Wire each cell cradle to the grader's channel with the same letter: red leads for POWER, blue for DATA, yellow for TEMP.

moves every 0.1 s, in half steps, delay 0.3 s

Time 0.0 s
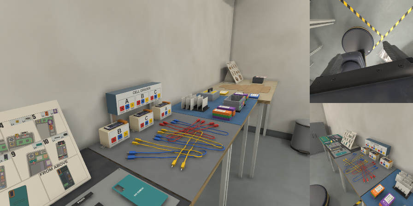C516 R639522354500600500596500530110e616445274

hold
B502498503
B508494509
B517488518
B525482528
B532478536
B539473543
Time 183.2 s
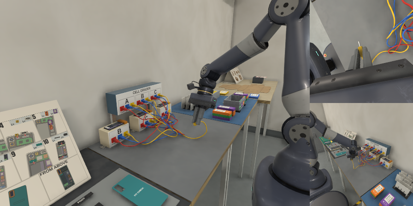C516 R543575431467591473437500577010e599469391

R540500594501536499500
R537500596501538499500
R531500599501538499500
R524500603500538500500
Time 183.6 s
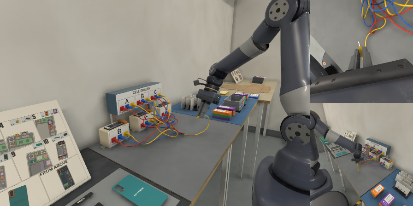C516 R553575451460590484461500592010e601471398

R517502601500538500500
R506502601501538501500
R493500599503538500500
R478500594501536499500
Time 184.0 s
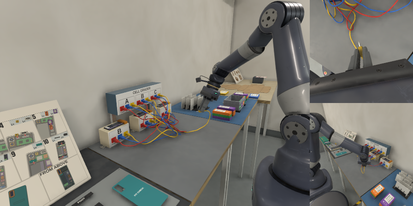C516 R559576473458591495489500599010e602474407

R463502583500534500500
R447502576501534501500
R435502568501536501500
R424502565501538501500
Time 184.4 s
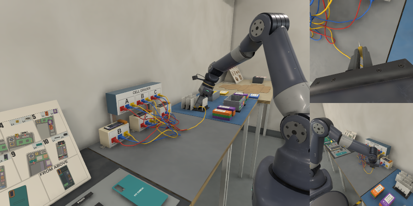C516 R557576495459591507517500599010e600480418

R421504562500538500500
R427508559500536500500
R433520554501534501500
R453546538501522501500
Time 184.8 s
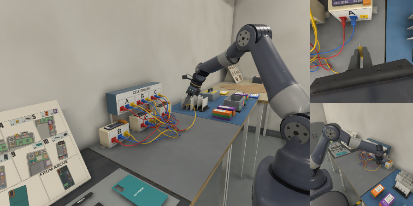C516 R542577510462590518543500590010e593487426

R474566519501510501500
R488564508
R494548503
R500524500
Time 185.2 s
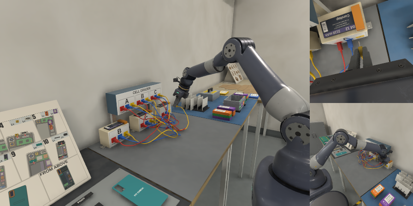C516 R530585521466590526560500580010e583498434

R501506499
hold
hold
hold
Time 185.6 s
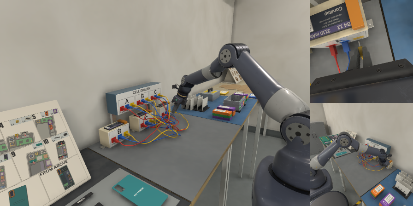C516 R528593522466590526561500579010e581503437

hold
hold
R502498496
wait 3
R495498507501500499500
R491498514501502499500
R488500514
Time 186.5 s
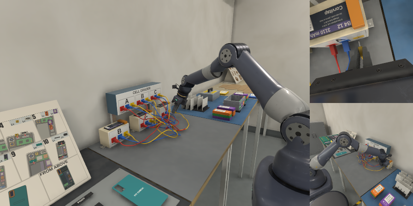C516 R529593521466590526561500579010e581503437

R488498511500500500500
R481496515
R477496519
R477498519
